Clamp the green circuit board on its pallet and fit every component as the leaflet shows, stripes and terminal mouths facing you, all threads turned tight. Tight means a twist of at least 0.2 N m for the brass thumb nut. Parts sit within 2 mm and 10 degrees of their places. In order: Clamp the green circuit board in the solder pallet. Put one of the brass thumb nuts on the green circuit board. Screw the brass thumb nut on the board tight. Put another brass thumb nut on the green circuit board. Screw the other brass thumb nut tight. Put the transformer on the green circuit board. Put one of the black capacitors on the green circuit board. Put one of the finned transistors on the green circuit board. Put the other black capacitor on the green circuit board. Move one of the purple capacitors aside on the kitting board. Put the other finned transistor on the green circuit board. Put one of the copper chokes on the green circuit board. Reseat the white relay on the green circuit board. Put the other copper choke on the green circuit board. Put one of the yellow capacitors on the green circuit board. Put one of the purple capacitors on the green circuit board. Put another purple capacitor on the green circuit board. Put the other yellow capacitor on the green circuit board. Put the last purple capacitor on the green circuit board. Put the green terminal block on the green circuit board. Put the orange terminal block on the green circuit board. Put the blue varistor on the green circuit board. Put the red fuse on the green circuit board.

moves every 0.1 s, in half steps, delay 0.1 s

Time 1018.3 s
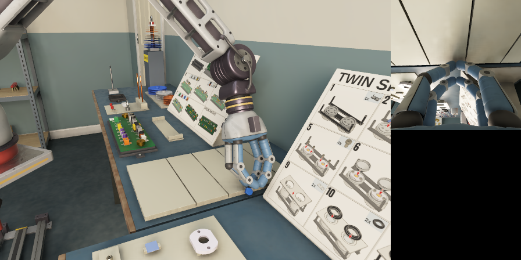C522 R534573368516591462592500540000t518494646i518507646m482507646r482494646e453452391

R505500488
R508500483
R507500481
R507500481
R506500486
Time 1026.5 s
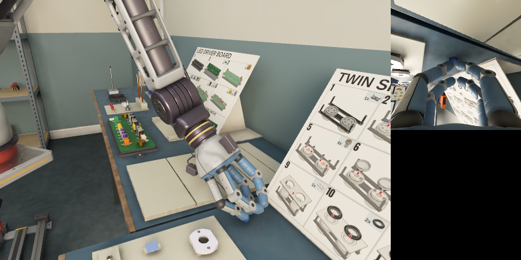C522 R529573348557569456561500579005t519488645i518509645m482510645r482490645e448447380

Rt500494501
Rt500495501
hold
hold
R500490500
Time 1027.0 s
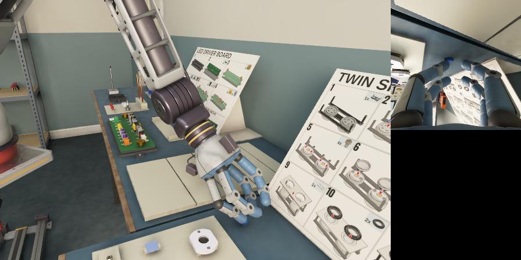C522 R529573348557569456561500579021t518481646i518518647m482518647r482482647e448447380

R500472500
R500454500t500501500
R501444502
R502456506t500502500
R503484510
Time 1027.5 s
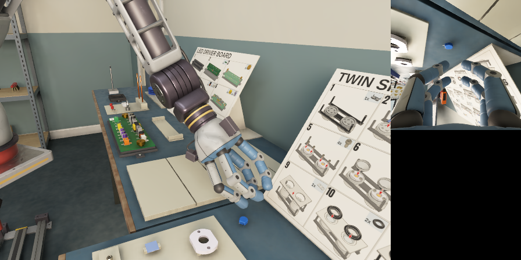C522 R529563348557569456561500579021t518481647i518518647m482518647r482482647e441441381

R504506507
R503506503
R501502502
hold
hold
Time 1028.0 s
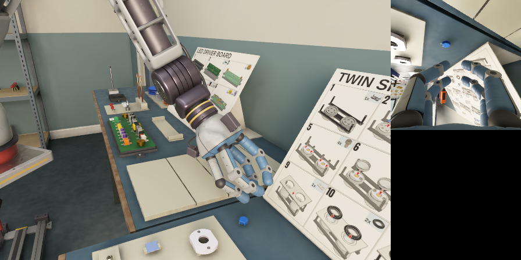C522 R530564349557569456561500579021t518482647i518518647m482518647r482482647e442441382

Rt500497501i500503501m500503501r500497501
Rt500484504i500516504m500517504r500484504
Rt500466504i500536504m500536504r500464504
Rt500456500i500546499m500545500r500453499
Rt500464497i500540496m500540496r500460496
Rt500479496m500524495r500477495
Rt500489497i500510497
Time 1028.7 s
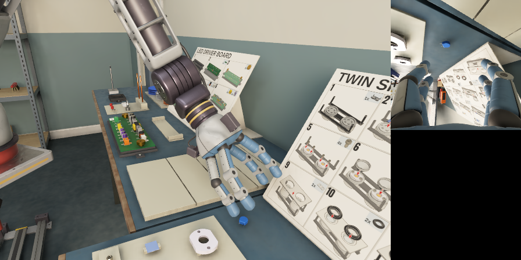C522 R530564349557569456561500579112t518436650i518564650m482563650r482435650e442441382

Rt500494498
hold
Rt500500499
R498500501500504500500t500506500i500497500m500497500r500503500
R497500503502512499500t500509500i500493500m500493500r500507500
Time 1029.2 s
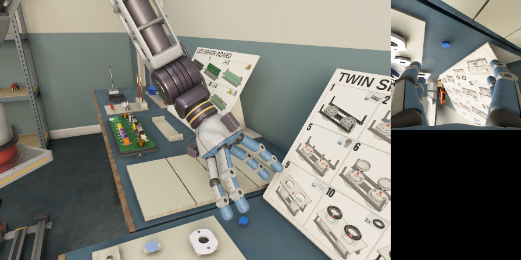C522 R530564349557569456561500579126t518426646i518574647m482574647r482426647e442441382

R497500505504520499500t500511500i500491500m500490500r500509500
R497500505507528496500t500510500i500490500m500490500r500510500
R497502505509534495500t500508500i500490500m500490500r500510500
R500504506512542497500t500506500i500489500m500490500r500510500
R502506508514546498500t500505500i500489500m500489500r500511500
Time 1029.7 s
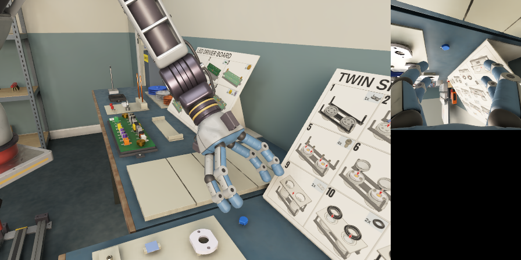C522 R529564350549570449576495565104t518440647i518560647m482560647r482440647e443442385

R502506506516548498500t500505500i500489500m500489500r500511500
R504506505520548496500t500506500i500489498m500489498r500511499
R505504505524550497500t500507500i500489494m500489494r500511494
R505502503527550499500t500508500i500489489m500489489r500511489
R505504503529550498500t500509497i500490486m500490486r500510486
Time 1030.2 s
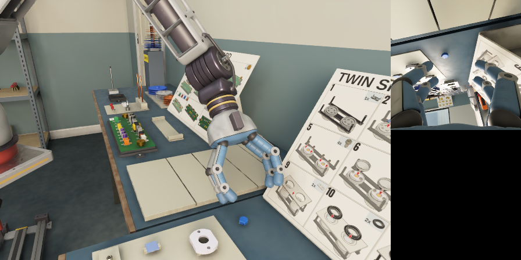C522 R529565352524580445597485520073t518451647i518540643m482541643r482459643e449447387

R505502503532550497500t500509493i500491489m500490489r500509489
R505502503537548498500t500509490i500491494m500490494r500509494
R506502498539546497500t500509488i500490498m500490498r500510498
R506502498541544497500t500509491i500495500m500495500r500505500
R506502498541540497500t500508494i500495500m500496500r500505500
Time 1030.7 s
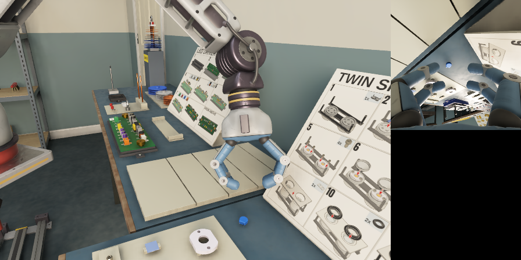C522 R530566352505594466595485472042t518467634i518525630m482525630r482475631e451451380

R504502499539536497500t500508498
R503504497537532498500t500504500i500499500m500499500r500501500
R503502497535528498500t500500499i500496499m500495499r500505499
R503512497527522499500t500501500i500499500m500499500r500501500
R499528498
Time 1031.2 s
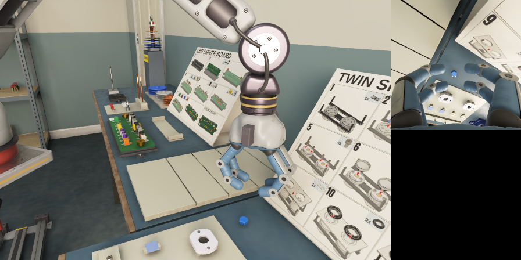C522 R531567353501600498581498442031t518474630i518521630m482521630r482479630e452454371

R498536501t500504499i500497499m500498499r500503499
R498530501502500499500t500503500i500501500m500501500r500499500
R500520500
R502510499500500500500i500502501m500502501
hold
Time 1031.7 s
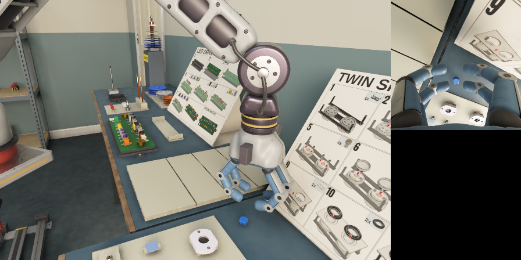C522 R531574353501600502579500439027t518478630i518521630m482521630r482479630e455457370

R500500500
hold
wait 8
R495498495500494500500
R489498491500488500500
R487498489500486500500
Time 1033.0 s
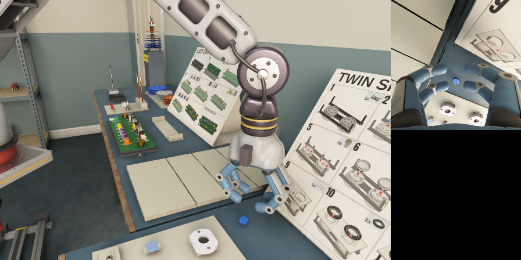C522 R530574352501600501582500443028t518478631i518522631m482522631r482478630e454457369

R487502491500488500500
hold
hold
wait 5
R500502500
R500506500
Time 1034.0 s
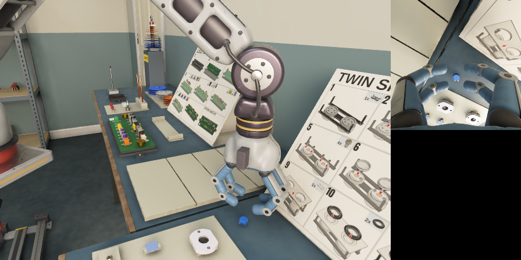C522 R528574351501600501585500447028t518478631i518522631m482522631r482478630e453456369

R500510500
R500512500
R500512500
R500512500
R500512500
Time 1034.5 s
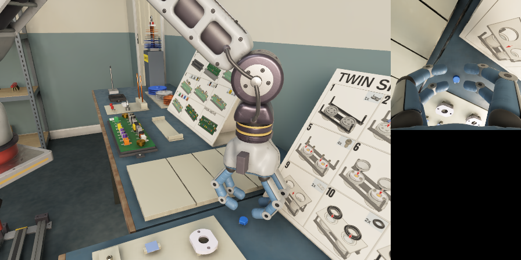C522 R528577351501600501585500447028t518478631i518522631m482522631r482478630e454457368

R500512500
R500512500
R500512500
R500512500
R500510500
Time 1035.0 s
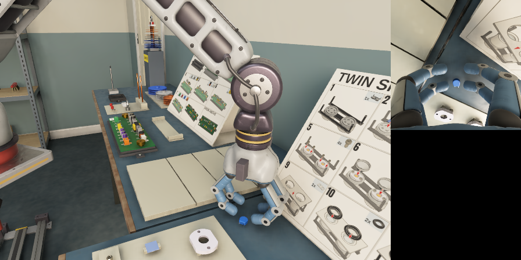C522 R528580351501600501585500447028t518478631i518522631m482522631r482478630e455459368

R500508500
hold
R500504500
hold
R500504500
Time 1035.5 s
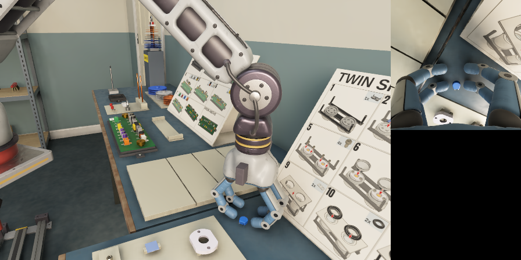C522 R528582351501600501585500447028t518478631i518522631m482522630r482478630e456460368

R500500500
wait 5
Rt500503500i500497500m500498500r500502500
Rt500507500i500494500m500494500r500506500
Rt500510500i500491500m500491500r500509500
Rt500506500i500495500m500495500r500505500
Rt500501500i500495500m500495500r500505500
Rt500501500i500496500m500499500r500500501
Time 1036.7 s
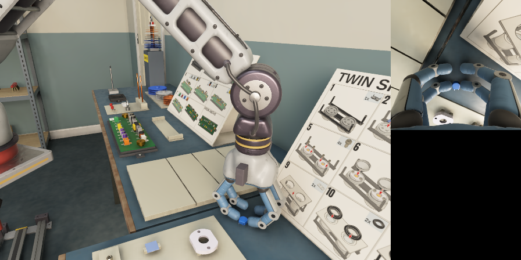C522 R528582351501600501585500447011t518487631i518514631m482515631r482485630e456460368

Rt500502500m500500499r500499500
Rt500499499i500499499m500498499r500502499
Rt500500498i500497497m500494497r500506497
Rt500502498i500493496m500491496r500509496
Rt500505497i500492495m500489494r500511494
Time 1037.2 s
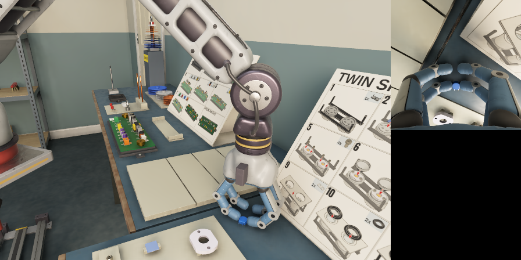C522 R528582351501600501585500447006t518487629i518510629m482514630r482486630e456460368

Ri500494497m500490495r500510495
Rt500502499
Ri500499500
Rt500496502i500505503m500497499r500503499
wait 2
R500498500t500502499i500498499m500493496r500507496
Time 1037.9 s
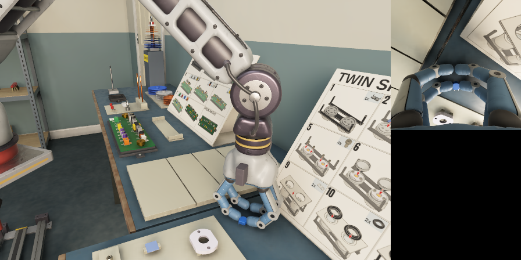C522 R528582351501600501585500447003t518488629i518507628m482514630r482486630e456460368

R500496500t500504498i500494497m500489495r500510495
R500494500t500504498m500490495
R500494500m500490495r500510495
hold
Rt500499501i500502501m500494497r500506497
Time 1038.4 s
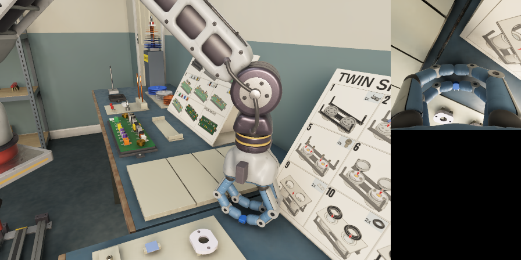C522 R528581351501600501585500447000t518491628i518504627m482513630r482486630e455459368

Rt500496502i500506503m500498499r500503499
Ri500505502m500497499
Rt500500499i500499500m500493497r500507497
Rt500504497i500494496m500489494r500510494
R501492502t500504498
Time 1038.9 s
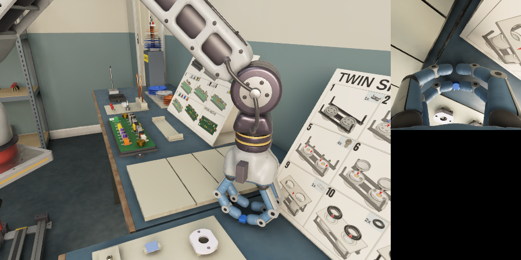C522 R528580351501600501585500447001t518489628i518506628m482513630r482486630e455459368

R499470504502500499500i500497498r500510495
R494452514512500499500i500499500m500491495r500509495
R483452536537502498500t500496502i500505503m500497499r500503499
R476464555561502495500
R475478557574504489500t500498501i500502501m500495498r500505498
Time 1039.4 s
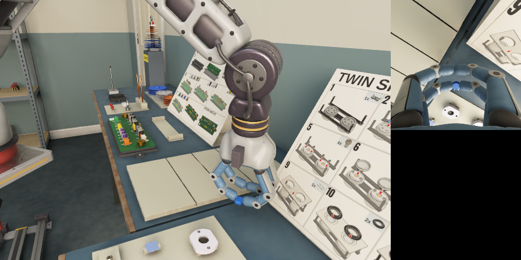C522 R525571359503597525584511447003t518488629i518507628m482513631r482486630e451454365

R477486552579506484500t500503499i500496498m500491495r500509495
R478492546577512480500t500504498i500494497m500490494r500510494
R479494541576518474500
R479496537572526467500i500498499r500510495
R479496537567534464500i500499499m500491495r500509495
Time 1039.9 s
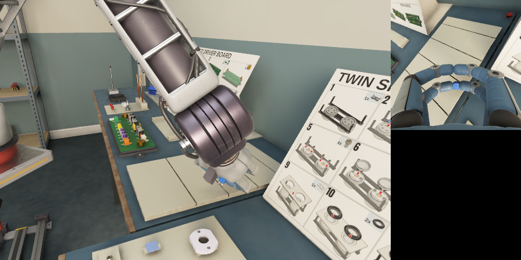C522 R520567372526558577582529450000t518490628i518504627m482513630r482487630e449458351

R476496538559544465500t500497502i500505503m500497499r500503499
R475500543548552464500t500496502i500506503
R474500547534556465500
R475502551516558468500t500501499i500498498m500493496r500507496
R474502555497554474500t500505497i500494496m500490494r500510494
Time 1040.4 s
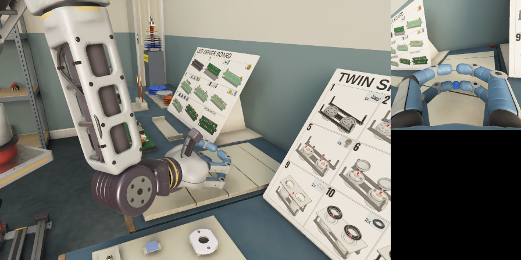C522 R515565384573514567563527427005t518487629i518508629m482513630r482486630e452463350

R475506557484546480500
R478508554477534484500t500502499r500510495
R481510551474524489500i500499500m500491495r500509495
R483508544479516493500t500496503i500505503m500497499r500503499
R487508535486508496500
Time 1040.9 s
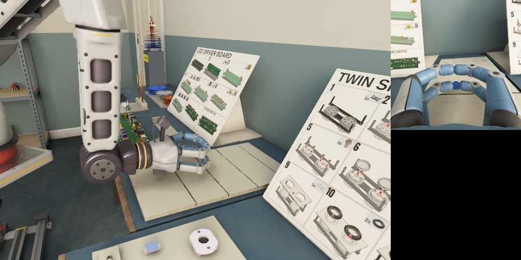C522 R509567397590513541541504409000t518490628i518505627m482513630r482486630e459464369

Rt500498501i500502501m500495498r500505498
R499502504t500503498i500496498m500491495r500509495
Rt500504497i500494496m500490494r500510494
Ri500495497
Ri500498499r500510495
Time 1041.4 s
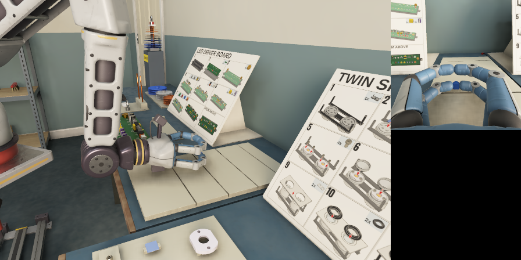C522 R509567399591513540540501408000t518490627i518504626m482513630r482487630e460465372

Rt500501500i500499500m500491495r500509495
Rt500497502i500505503m500497499r500503499
Rt500496502i500506503
Rt500498501i500503501m500495498r500505498
Rt500503499i500496498m500491495r500509495
R500502500t500504498i500494497m500490495r500510495
R500506500501500502500m500490494
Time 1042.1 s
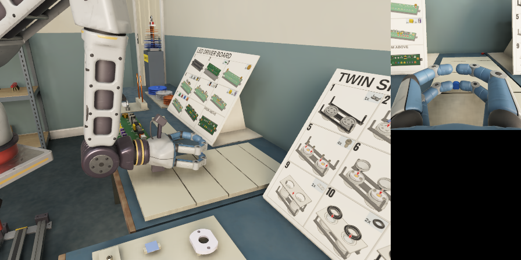C522 R509567399591513540540501408001t518489628i518506627m482513630r482487630e460465372

R500510500499500502500r500510495
R500510500499500502500
R501506502t500497502i500504502m500496498r500504498
R502504501t500496502i500506503m500498499r500503499
R502504501t500498501i500504502m500496498r500504498
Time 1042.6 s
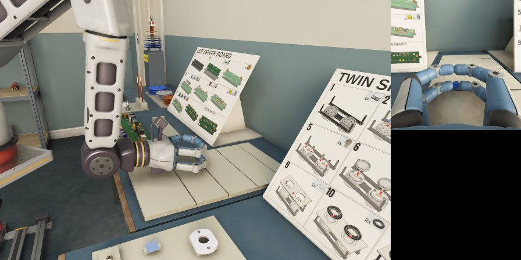C522 R509569399591515540540501408001t518489629i518506627m482513630r482486630e461466372

R502504499t500502499i500498499m500492496r500508496
R500504500t500504498i500494497m500490495r500510495
Ri500494497r500510495
Ri500497498
hold
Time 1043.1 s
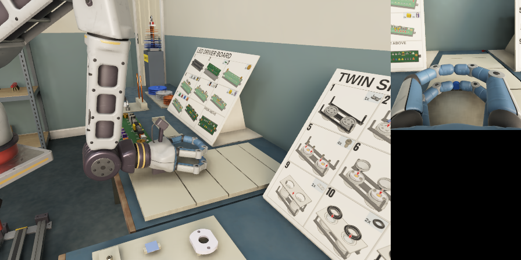C522 R509570399591515540540501408000t518491628i518504627m482513630r482487630e461467372

Rt500497501i500504502m500496498r500504498
Rt500496502i500506503m500497499r500502499
Rt500498501i500503502m500496498r500504498
Rt500502499i500498499m500492496r500508496
Rt500504498i500494497m500490495r500510495
Ri500495497
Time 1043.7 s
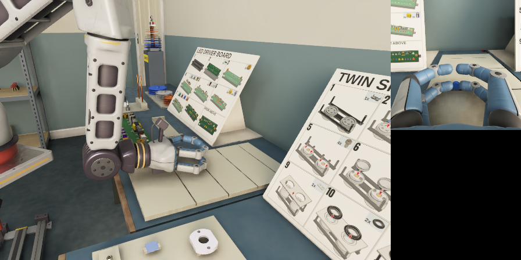C522 R509570399591515540540501408003t518488629i518508628m482513630r482487630e461467372

Rr500510495
hold
Rt500497501i500504502m500496498r500503498
Rt500496502i500505503m500497499r500502499
R500502500t500498501i500503502m500496498r500504498
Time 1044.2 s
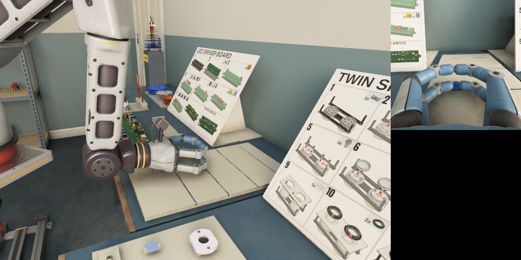C522 R509570399591515540540501408002t518488628i518507628m482513630r482486630e461467372

Rt500502499i500498498m500492496r500508496
R500504500t500504498i500494496m500490494r500510494
R500504500i500495497r500510495
Rm500490495
R500500500
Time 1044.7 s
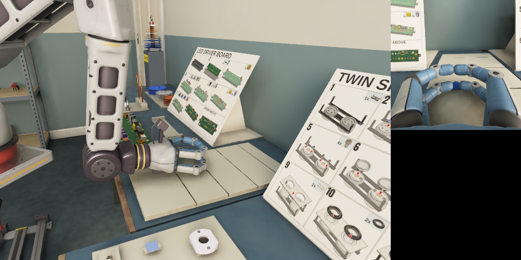C522 R509571399591515540540501408000t518491627i518504626m482513630r482486630e462468372

Rt500497502i500505503m500496499r500504499
Rt500496502i500506503m500498499r500503499
hold
Ri500502501
hold
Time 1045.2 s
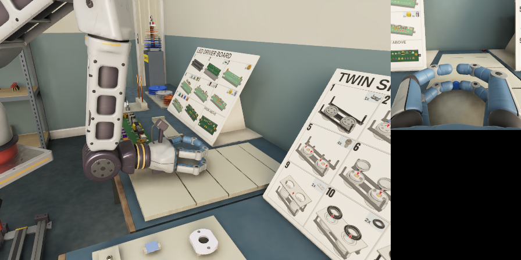C522 R509571399591515540540501408006t518487629i518509629m482514630r482486630e462467372

hold
Rt500498500i500503500m500500499r500500499
Rt500495501i500508501m500504500r500496500
Rt500494501i500510501m500506500r500494500
Rr500494501
Ri500504501r500497501
Rr500499500
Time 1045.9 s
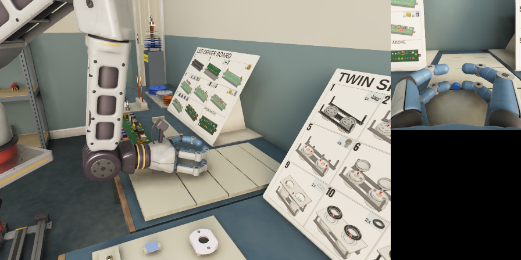C522 R509571399591515540540501408023t518480630i518519631m482520630r482480631e462467372

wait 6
R500496500
R500480500
R500464500
R499450498
R499448498
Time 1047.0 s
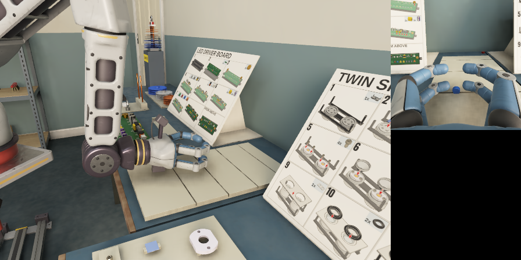C522 R509566399591515540540501408023t518480630i518520631m482520630r482480630e457460372

R499468496
R496496495
R498506494
hold
hold
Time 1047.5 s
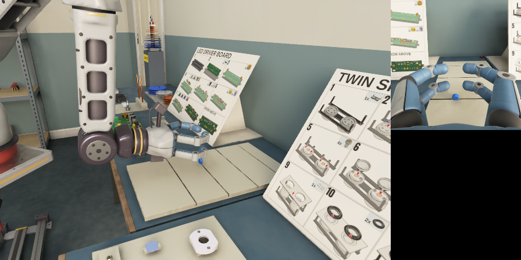C522 R509561398591515540540501408023t518480630i518520631m482520630r482480630e455457372

hold
Rt500498502i500503502m500502502r500498502
Rt500488511i500514511m500513511r500486511
Rt500470517i500533517m500533517r500467517
Rt500458514i500541514m500541514r500459514
Rt500464505i500535505m500536505r500465505
Rt500476499i500524499m500524499r500476499
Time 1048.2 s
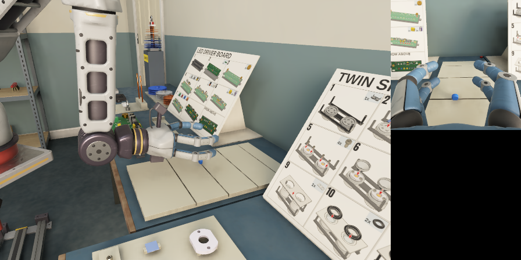C522 R509561398591515540540501408098t518443649i518557649m482557649r482444648e455457372

Rt500488498
hold
hold
R498500499510490506500t500508500i500497500m500496500r500504500
R495500497520478511500t500512500i500493500m500493500r500508500
